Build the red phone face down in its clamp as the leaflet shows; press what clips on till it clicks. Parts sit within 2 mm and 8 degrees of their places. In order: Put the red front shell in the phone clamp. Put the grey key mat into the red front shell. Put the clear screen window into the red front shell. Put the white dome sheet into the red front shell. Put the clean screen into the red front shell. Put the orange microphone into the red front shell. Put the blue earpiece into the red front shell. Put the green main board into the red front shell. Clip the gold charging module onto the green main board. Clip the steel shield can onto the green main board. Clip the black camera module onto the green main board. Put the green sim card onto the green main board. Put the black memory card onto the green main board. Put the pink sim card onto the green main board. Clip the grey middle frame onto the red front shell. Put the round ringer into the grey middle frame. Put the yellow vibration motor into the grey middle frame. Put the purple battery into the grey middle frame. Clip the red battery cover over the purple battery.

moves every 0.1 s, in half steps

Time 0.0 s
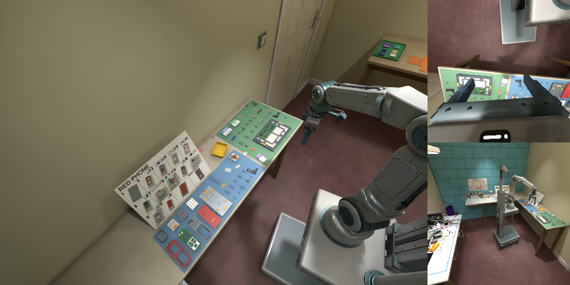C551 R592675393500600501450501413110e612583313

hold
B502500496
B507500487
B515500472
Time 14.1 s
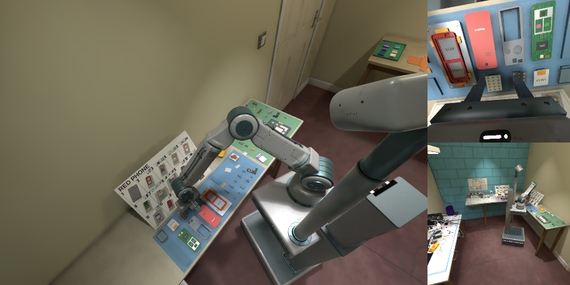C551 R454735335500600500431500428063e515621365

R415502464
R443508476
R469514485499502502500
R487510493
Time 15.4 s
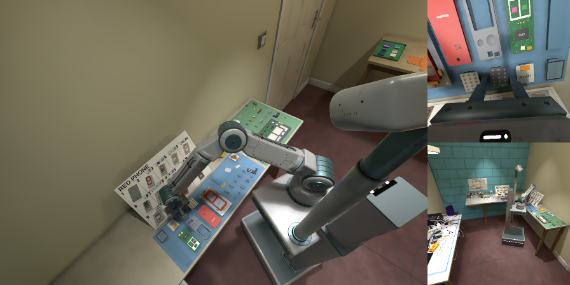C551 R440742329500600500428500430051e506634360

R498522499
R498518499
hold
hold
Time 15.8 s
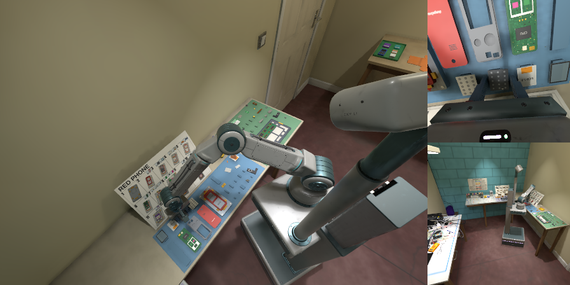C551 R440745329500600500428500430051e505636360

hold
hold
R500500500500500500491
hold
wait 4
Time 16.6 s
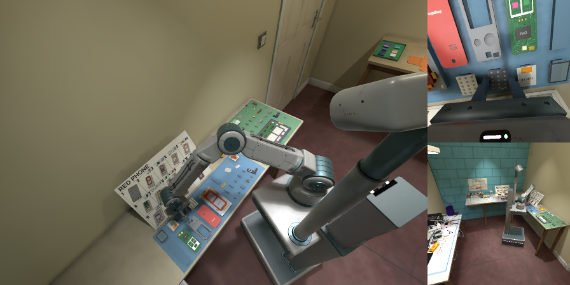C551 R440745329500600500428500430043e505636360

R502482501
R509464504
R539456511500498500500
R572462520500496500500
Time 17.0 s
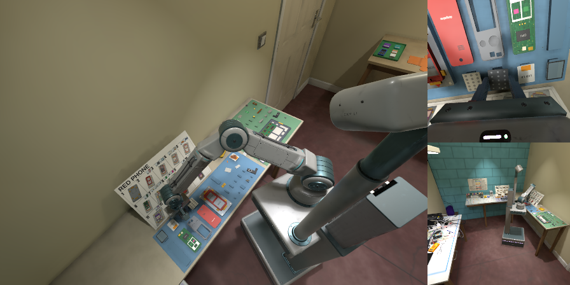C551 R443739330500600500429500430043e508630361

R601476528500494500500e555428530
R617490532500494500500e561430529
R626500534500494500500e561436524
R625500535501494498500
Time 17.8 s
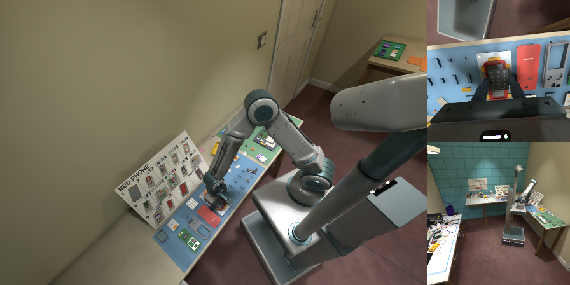C551 R485737342499600500434500425043e529607367

R508522503
R502510501501500498500
R500500500
hold
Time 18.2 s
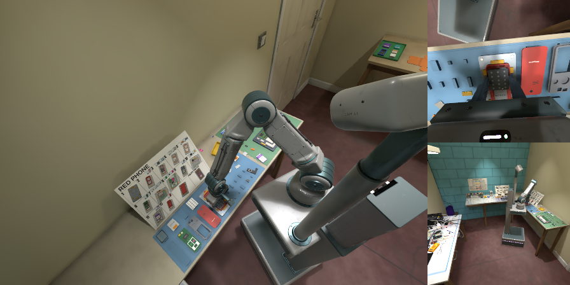C551 R487741342500600500434500425043e528608367

hold
R500504500
R500510500
hold
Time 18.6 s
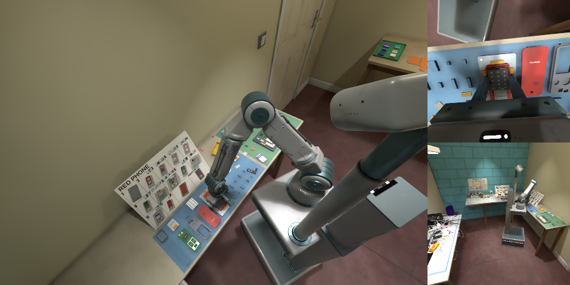C551 R487742342500600500434500425043e527609367

R500504500
hold
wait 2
R500500500498500499500
hold
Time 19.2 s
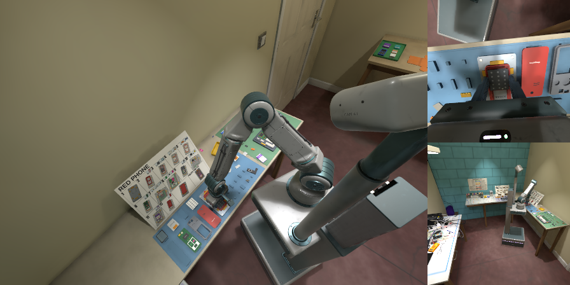C551 R487742342500600499434500425043e527609367

hold
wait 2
R500500500502498501500
hold
hold
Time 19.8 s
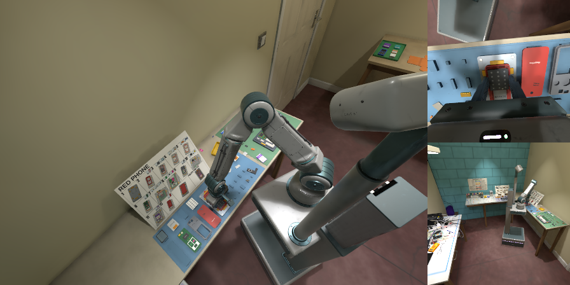C551 R487742342500600500435500424043e527609367

R502500501
hold
hold
hold
R500500500500500500505
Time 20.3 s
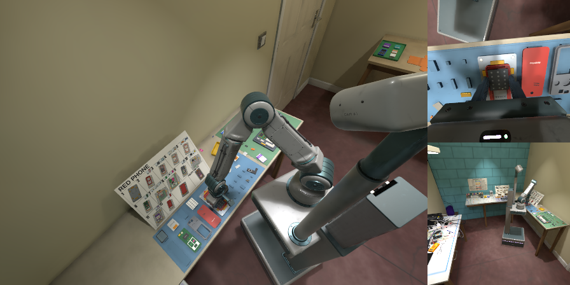C551 R487742342500600500435500424043e527609366

hold
hold
hold
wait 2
R500484500
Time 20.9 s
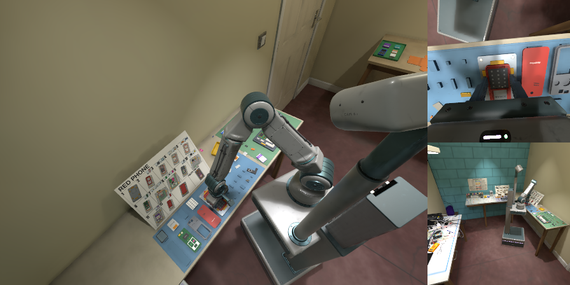C551 R487742342500600500435500424048e527609366

R495466496500500500509
R475454487
R448454473
R420470457e474522496
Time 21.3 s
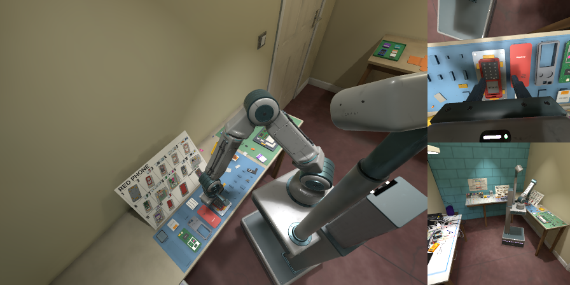C551 R479733338500600500435500424057e529607366

R403490447e449542488
R393500443e438554477
R392500442e438558470
R393500443e440562467
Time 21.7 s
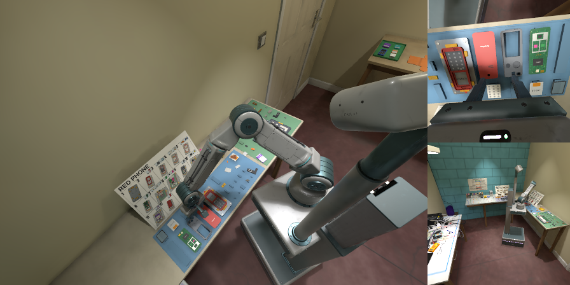C551 R458732326500600500435500424057e518617363

R393500443e441566462
R393502443
R393502443
R393502443
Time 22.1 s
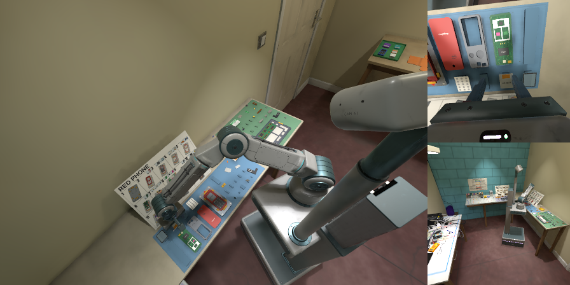C551 R435733315501600500435500424057e505632353

R395502444
R408508453
R428516463
R458524480
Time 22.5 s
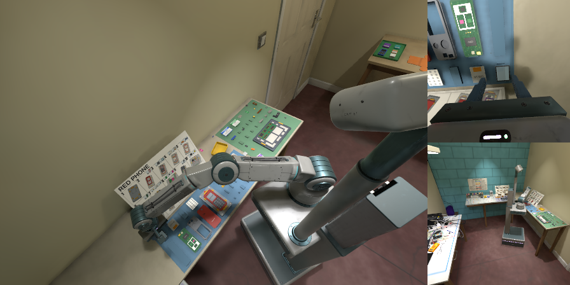C551 R418735305501600500435500424057e497652339

R484528491
R496520499
hold
hold
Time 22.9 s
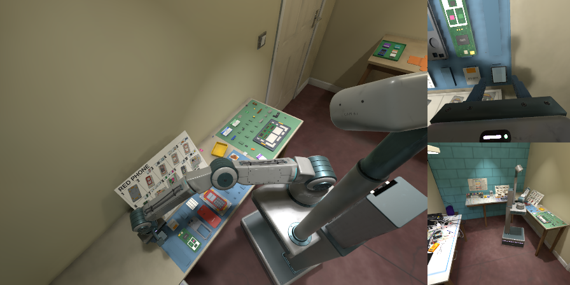C551 R417738305500600500435500424057e496657337

hold
hold
hold
R500510500500500500489
R501520498
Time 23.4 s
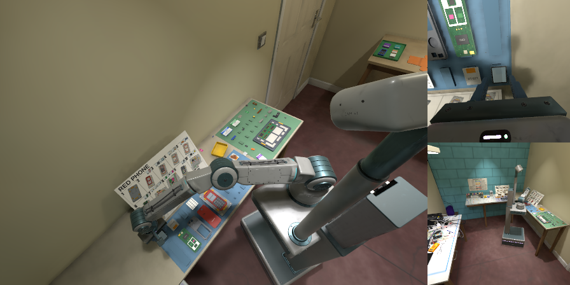C551 R417739305500600500435500424047e496657337

R501528498500502500500
R498526499
R498522499
R501516498
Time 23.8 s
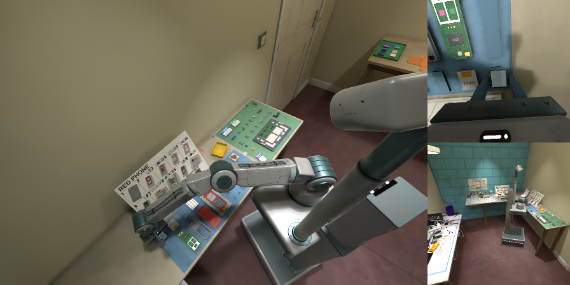C551 R417745305500600500434500425046e495661336

R501510498
hold
R500500500
hold
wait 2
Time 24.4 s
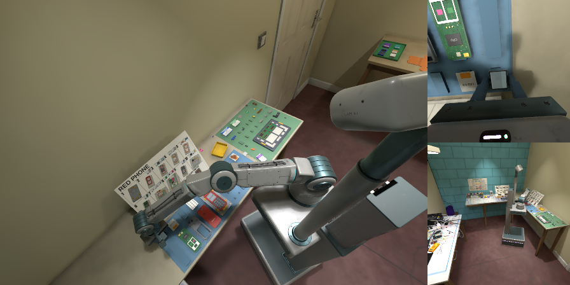C551 R417745305500600500434500425046e495662336

R500498500500500500492
hold
hold
R502500501500500500497
hold
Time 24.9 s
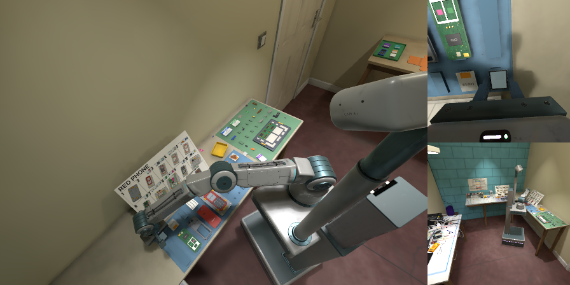C551 R417745305500600500434500425039e495661336

hold
R500500500500500500496
R500500500500500500508
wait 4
R500482500
R503464502
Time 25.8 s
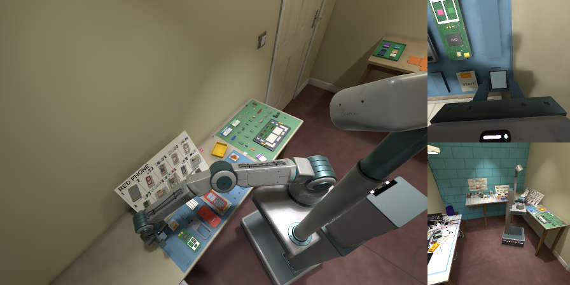C551 R417745305500600500434500425039e495661336

R518442513e511444530
R538436530e520416551
R564450551e532396572
R587476567e543396580
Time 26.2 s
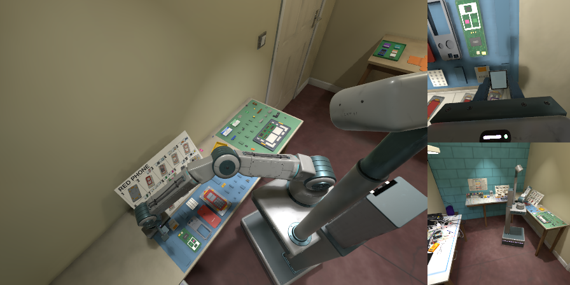C551 R422734309499600500434500425039e499645345

R598494576e549406579
R600498580e552418572
R600500577
R600500577
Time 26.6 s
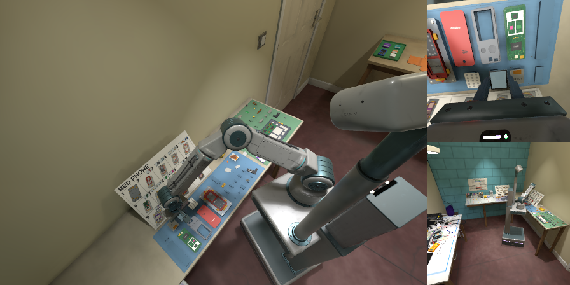C551 R444733326499600500434500425039e510626360

R600500577
R599498578
R596500576e561450546
R590502570e556460542
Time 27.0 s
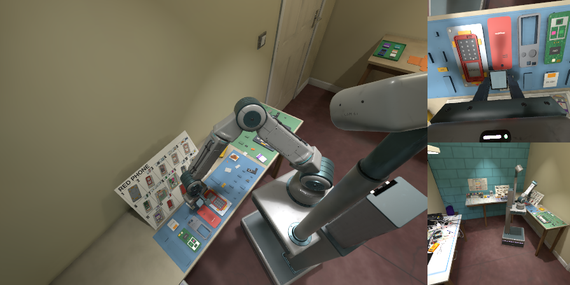C551 R465733342499600500434500425039e523614370

R574516555
R551528539500498500500
R526538521
R509536509
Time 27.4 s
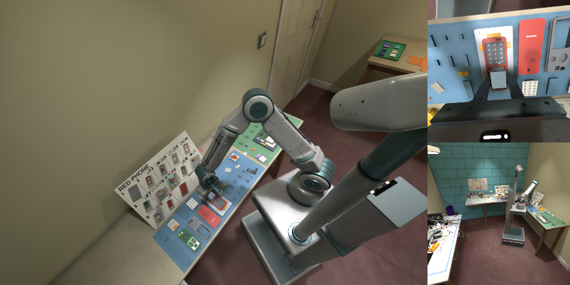C551 R476737351499600500435500424039e528611374

R502522501
hold
hold
hold
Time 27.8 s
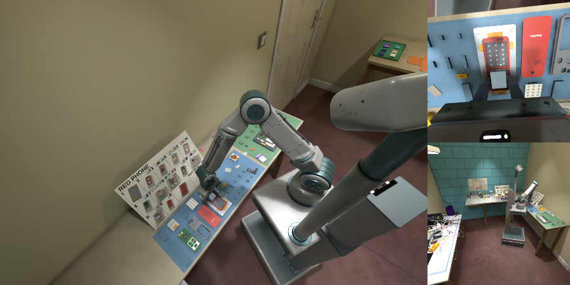C551 R477740351499600500435500424039e526613374

R500506500
R500512500
hold
hold
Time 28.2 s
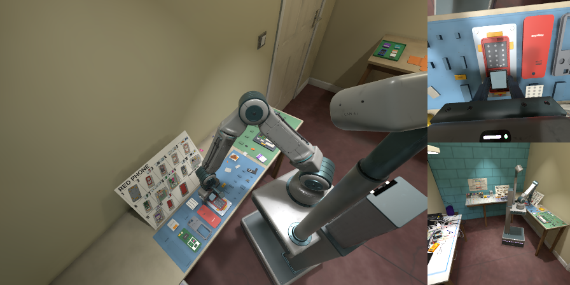C551 R476742351500600500435500424039e525614374

hold
R500500500
hold
R500500500500500500514
R500500500500500500505
hold
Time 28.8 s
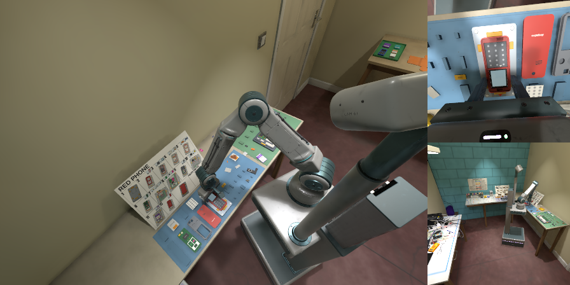C551 R476742351499600500435500424053e525614374

hold
hold
hold
R498482499
R488466496500500500517
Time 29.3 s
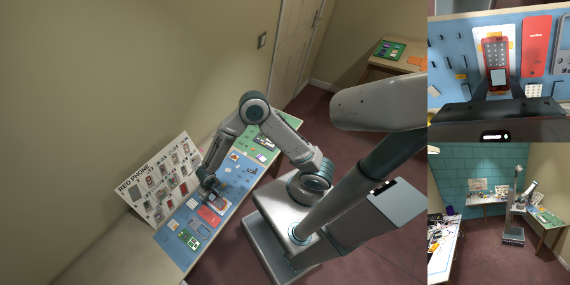C551 R476740351500600500435500424044e525613374

R454466485500502500500
R420482474
R400494468
R402500469500502500500
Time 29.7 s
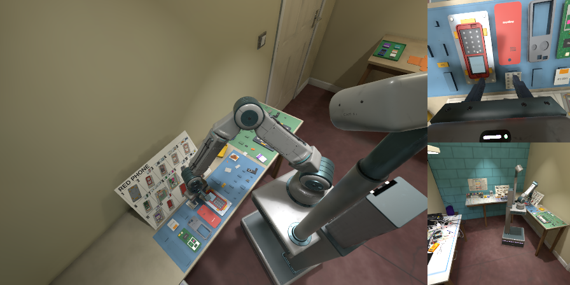C551 R462736347500600500434500425061e521617372

R429506476e458546490
R458514487
R484512496
R496504499
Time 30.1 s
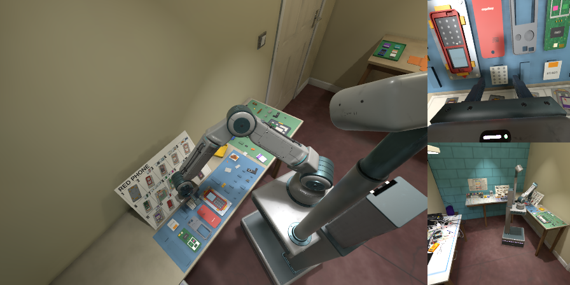C551 R452738343500600500433500426061e514624370

hold
hold
R500510500500500500489
R498520499
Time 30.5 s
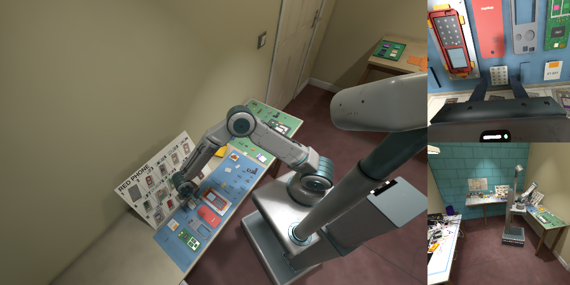C551 R452740343500600500433500426050e514625370

R497526500
R499526502
R500522503
R500518500
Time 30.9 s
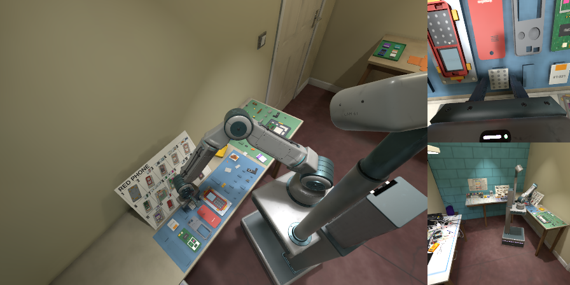C551 R451745343500600500433500426050e512628370

hold
R500502500
hold
hold
R500500500500500500492
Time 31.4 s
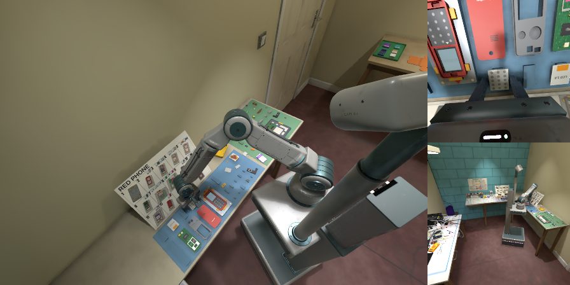C551 R451745343500600500433500426050e511629370

hold
hold
R500500500500500500497
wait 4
R503482500
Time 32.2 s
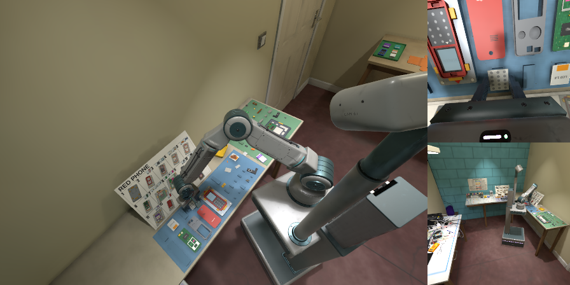C551 R451745343500600500433500426043e511629370

R510464500
R538454498
R574460499
R606476497
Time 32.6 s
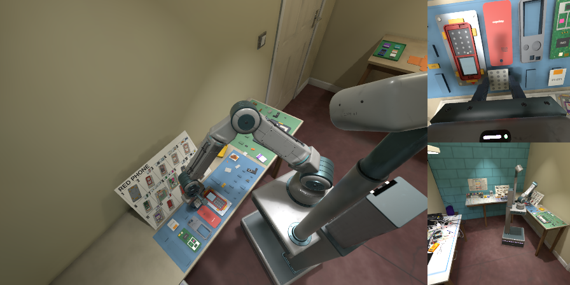C551 R459738343500600500433500426043e518620370

R623490497500498500500e557438499
R620500498
R606504497
R568518497
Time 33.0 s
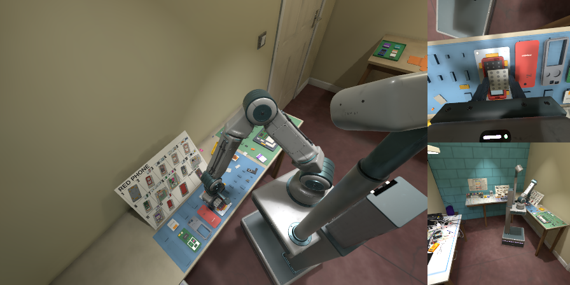C551 R482737342499600500434500425043e529608368

R534528497500498497500
R510522500
hold
hold
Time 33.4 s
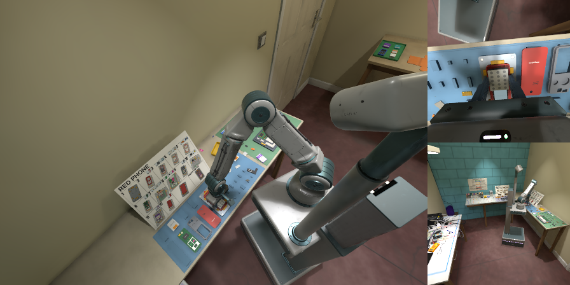C551 R487741342500600500435500424043e528609367

hold
R498506499
R500510500
R500508500
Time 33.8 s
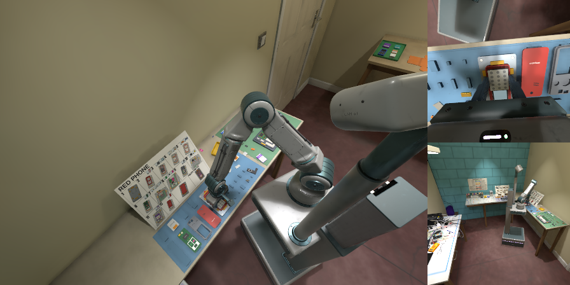C551 R487742342500600500435500424043e527609367

hold
hold
R500500500500500500506
hold
hold
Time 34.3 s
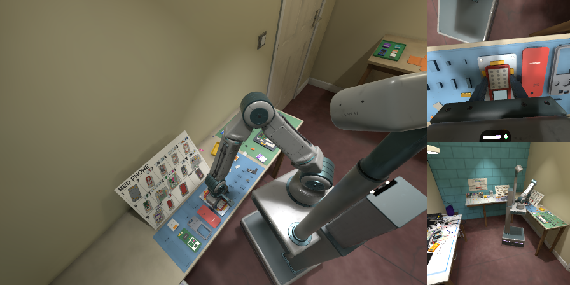C551 R487742342500600500435500424049e526609367

hold
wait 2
R500480500
R492462497500500500509
R464454484
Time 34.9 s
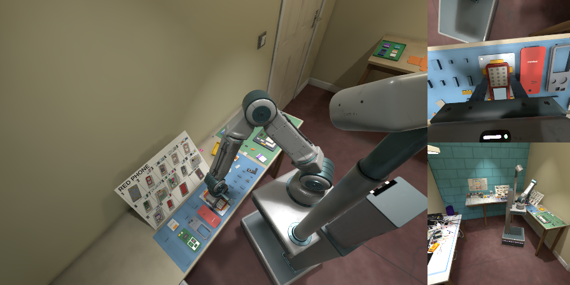C551 R486740342500600500434500424049e529607367

R431458470
R400474458500498500500
R385490452e442552488
R380500448500498500500e431566483
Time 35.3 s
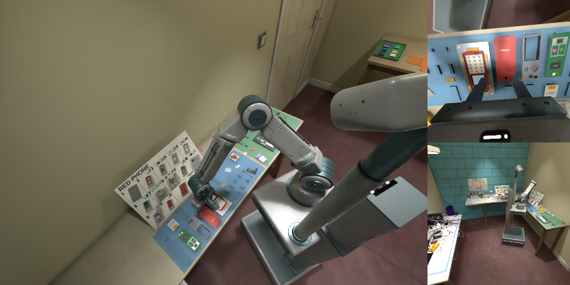C551 R471732335500600500435500424058e522613365

R378502447500498500500e433570474
R376502446e432576464
R378502447500496503500
R389504452
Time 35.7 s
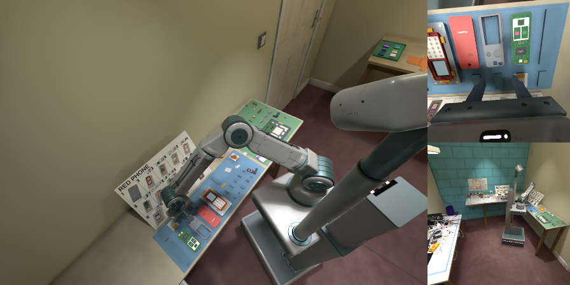C551 R442733323501600500436500423058e508629359

R408510461
R441522475
R474530489
R492522497
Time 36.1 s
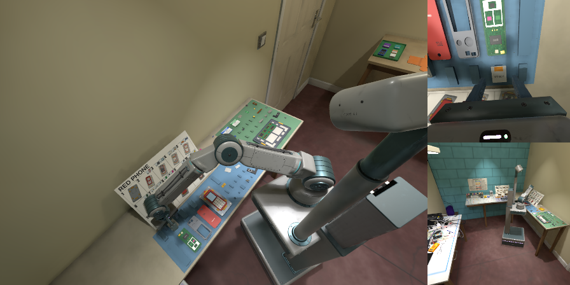C551 R429736317500600500437500422058e501641351

hold
R499500502
hold
hold
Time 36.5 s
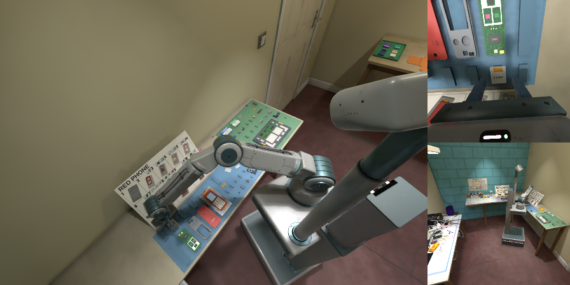C551 R429738317500600500437500422058e501642351

hold
R500510500500500500489
R502522501
R502528501498502499500
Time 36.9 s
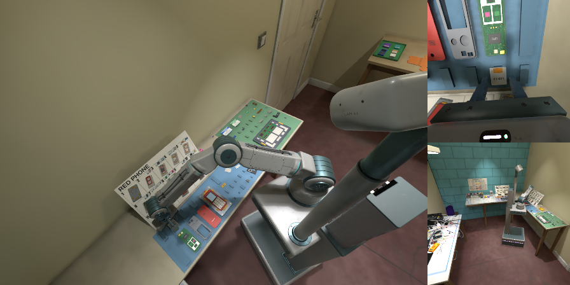C551 R429741317500600500437500422047e500643351

R500526503
R499522502500502500500
R500518500
R500510500
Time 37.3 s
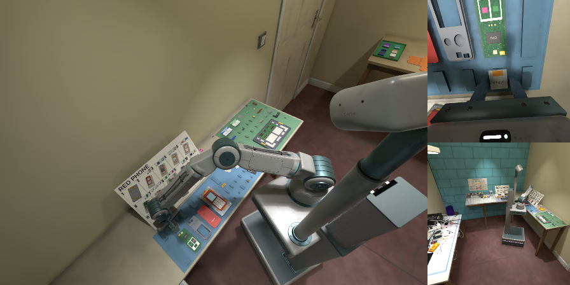C551 R429745317500600500436500423047e499645351

R502504501
hold
hold
R500500500500500500491
hold
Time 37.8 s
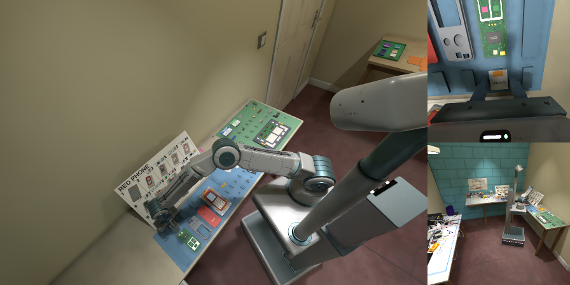C551 R429745317500600500436500423040e499646351

hold
R500500500500500500497
hold
hold
R502500501500500500496
R502500501500500500508
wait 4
R500484500
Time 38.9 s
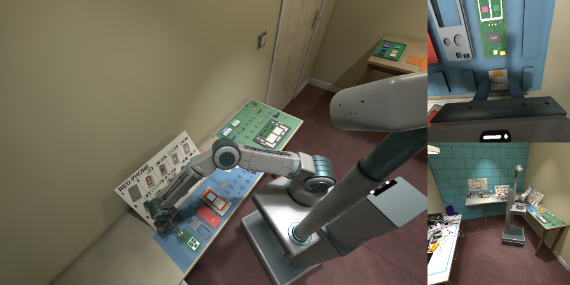C551 R429745317500600500436500423039e499646351

R503466502
R516444512e519458521
R534436525
R560452543
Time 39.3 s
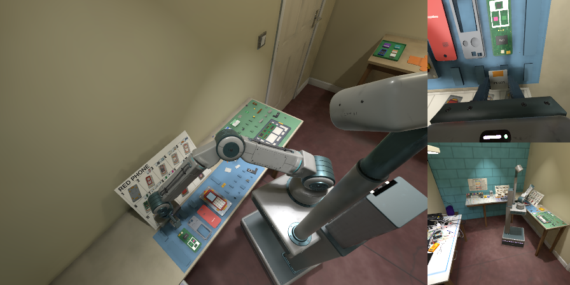C551 R434734321499600500436500423039e503638354

R584476558
R597494567500502500500
R599498568
R599498568500502497500e558444549
